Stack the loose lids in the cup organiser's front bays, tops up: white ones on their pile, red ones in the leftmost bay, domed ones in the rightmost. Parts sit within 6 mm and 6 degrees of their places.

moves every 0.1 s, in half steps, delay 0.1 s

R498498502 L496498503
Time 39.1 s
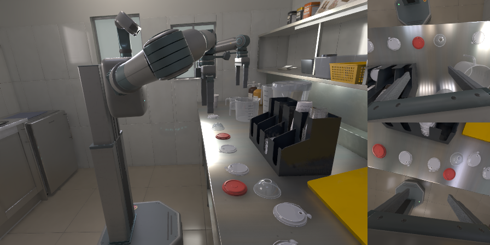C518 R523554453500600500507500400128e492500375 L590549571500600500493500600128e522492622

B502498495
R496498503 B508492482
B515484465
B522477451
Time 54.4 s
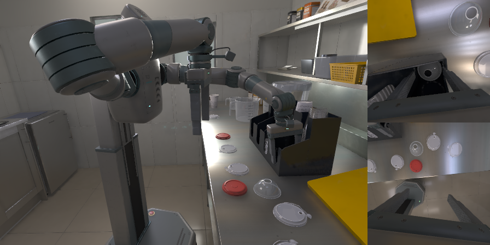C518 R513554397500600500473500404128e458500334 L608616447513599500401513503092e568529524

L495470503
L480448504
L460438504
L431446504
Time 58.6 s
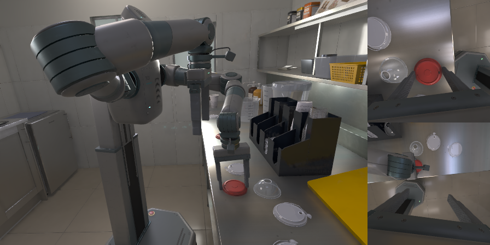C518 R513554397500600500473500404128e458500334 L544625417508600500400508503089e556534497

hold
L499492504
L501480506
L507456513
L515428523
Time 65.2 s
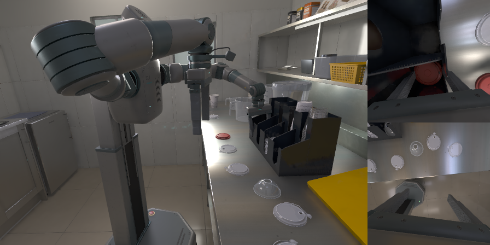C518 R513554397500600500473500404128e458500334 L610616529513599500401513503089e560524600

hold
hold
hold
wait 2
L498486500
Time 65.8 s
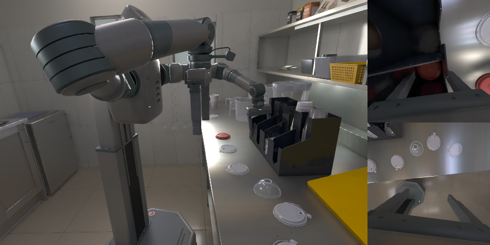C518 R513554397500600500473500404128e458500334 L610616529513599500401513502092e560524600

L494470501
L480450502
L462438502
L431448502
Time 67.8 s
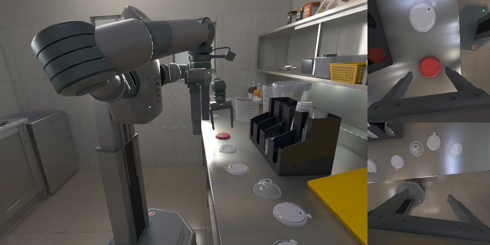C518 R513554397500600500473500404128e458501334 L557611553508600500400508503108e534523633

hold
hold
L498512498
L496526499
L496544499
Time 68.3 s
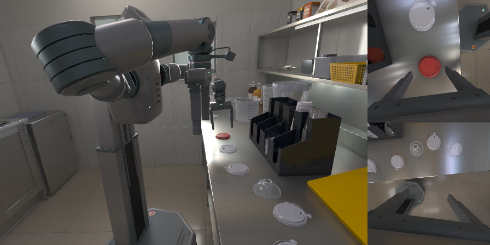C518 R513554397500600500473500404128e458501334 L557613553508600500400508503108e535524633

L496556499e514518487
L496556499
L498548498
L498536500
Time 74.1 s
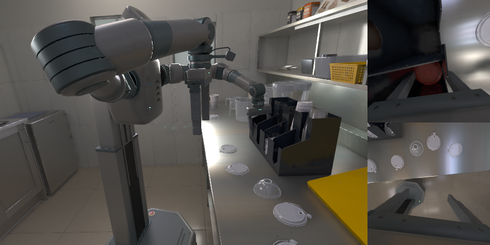C518 R513554397500600500473500404128e457500334 L610616529513599500401513502093e560525600

hold
hold
hold
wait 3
L498486500
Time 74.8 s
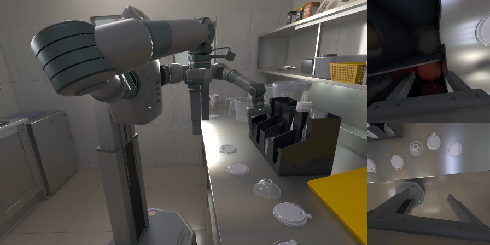C518 R513554397500600500473500404128e457500334 L610616529513599500401513502093e560525600

L494470501e502478500
L480448502e496468509
L460438502
L429448503
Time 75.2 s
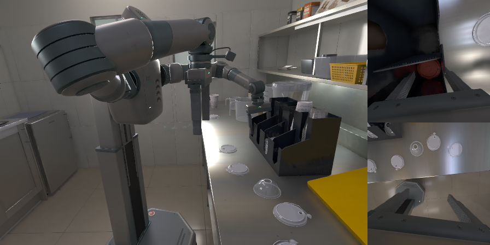C518 R513554397500600500473500404128e457500334 L608610529513599500401513502093e559521602

L405466504
L389482505
L381490507500500500517
L379494507
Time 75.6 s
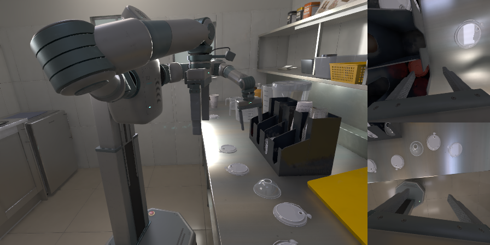C518 R513554397500600500473500404128e457500334 L591606530514599500401514502097e556519609

L378496513e480498531
L389496537500496502500
L406496569500490502500
L427496601500478502500
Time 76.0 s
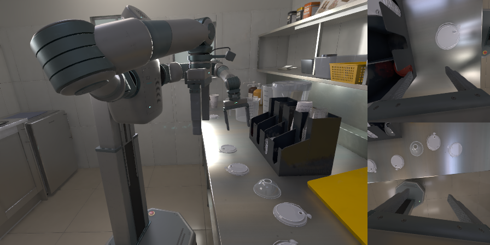C518 R513554397500600500473500404128e458500334 L573605534514599500401514500110e550519616

L444498624500464502500
L453498637498446502500
L456498642498430502500
L458498644500416502500
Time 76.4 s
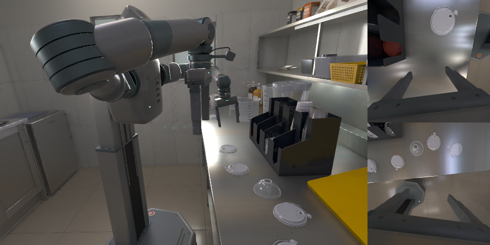C518 R513554397500600500473500404128e457500334 L565605556513599503404513474110e534521634

L460498643501406504500
L462498643501400504500
L465498644500398502500
L469498645500398502500
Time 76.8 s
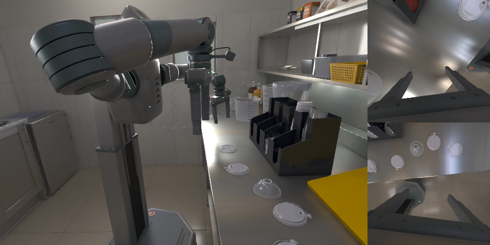C518 R513554397500600500473500404128e458500334 L559605579508599508432511428110e514523647

L473498647500398500500
L477498646500398500500
L481496645500398500500e394510532
L487496644500396500500e405514524
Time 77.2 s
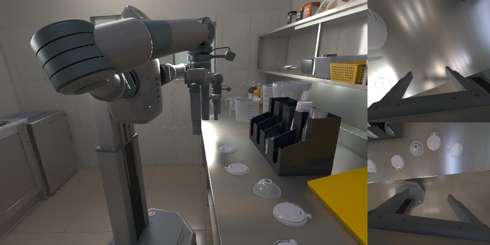C518 R513554397500600500473500404128e458500334 L555605603502599510483510402110e494523655

L493496644500396500500
L499498643500398500500
L503498642500398500500
L507498642500398500500
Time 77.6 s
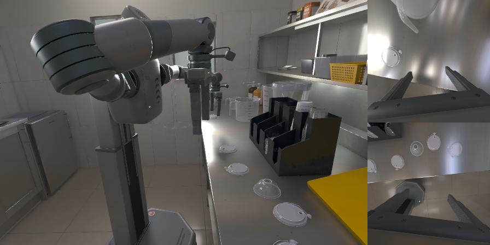C518 R513554397500600500473500404128e458500334 L555604626496600508540509409110e482525658

L511496643500398498500e474506503
L515496642500400498500e484510501
L515496640502404498500
L516498634502414498500
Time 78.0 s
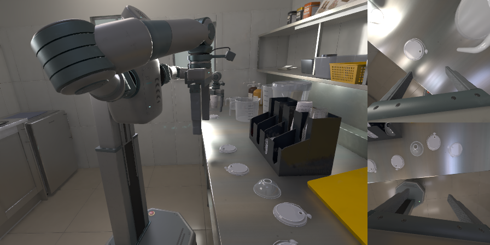C518 R513554397500600500473500404128e458500334 L557604650492600503584508446110e478526658

L514502624502426500500
L512518598502444500500
L508534570504460499500
L506538538504478499500
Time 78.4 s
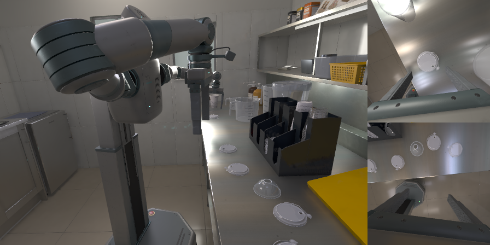C518 R513554397500600500473500404128e458500334 L559607668491600500597509479110e481526658

L501532516
L501518504502496498500
L498508500
hold
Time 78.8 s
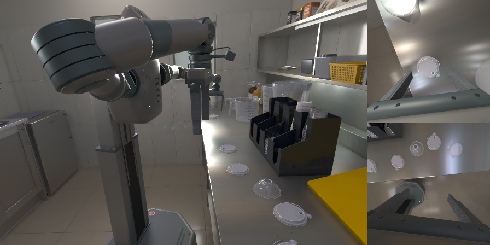C518 R513554397500600500473500404128e458500334 L559612670492600501598508484110e483525658

hold
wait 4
L500496498
hold
hold
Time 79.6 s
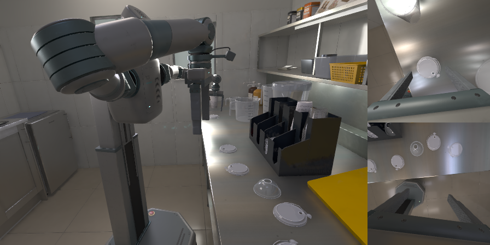C518 R513554397500600500473500404128e458500334 L560612670492600501598508484110e483525658

L495510497
L491524498
L489542496
L491552498e512506498
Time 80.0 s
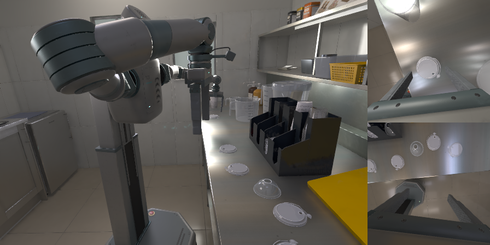C518 R513554397500600500473500404128e458500334 L559615669492600501598508484110e483525658

L493554497e516508497
L496546499
L498532498
L498522498
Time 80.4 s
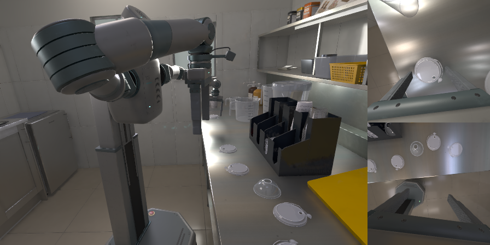C518 R513554397500600500473500404128e458500334 L558624669492600501598508484110e485526657

hold
hold
hold
hold
L498498498500500500482
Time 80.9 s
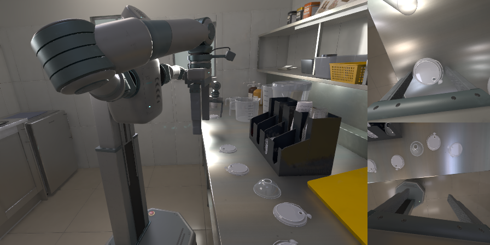C518 R513554397500600500473500404128e458500334 L558625669492600501598508484110e485526657

hold
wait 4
L498496498
L498484498
L497470496
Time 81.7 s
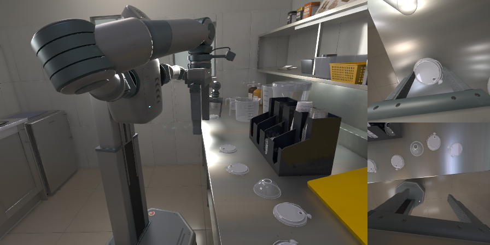C518 R513554397500600500473500404128e458500334 L558625669492600501598508484093e485526657

L498444488500502500500
L496424472500506500500
L494424440500514500500
L489438406500520500500
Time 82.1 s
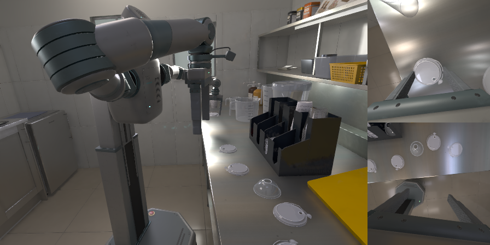C518 R513554397500600500473500404128e458500334 L558617667492600501598508483093e481526658

L485454379500530502500e486506501
L484464362500538502500
L484470356500548502500
L483474352500558502500
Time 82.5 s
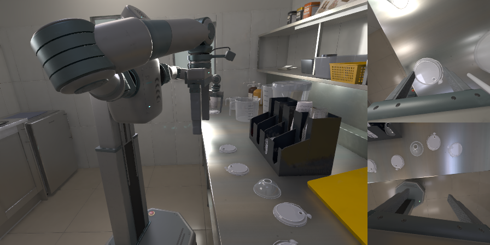C518 R513554397500600500473500404128e458500334 L557609648492600503594508466093e479526658

L483474350498566502500
L483474350498572502500
L483474350498574502500e555496489
L483474350498574502500
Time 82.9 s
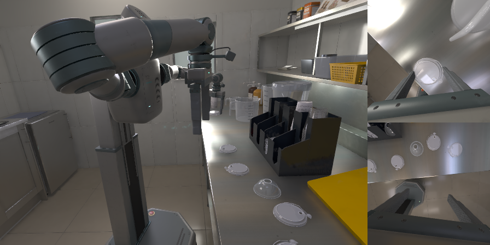C518 R513554397500600500473500404128e458500334 L555605624493600507575510434093e485525657

L485474352498576502500
L489474351500576502500
L493476350500576502500
L499476349500576500500
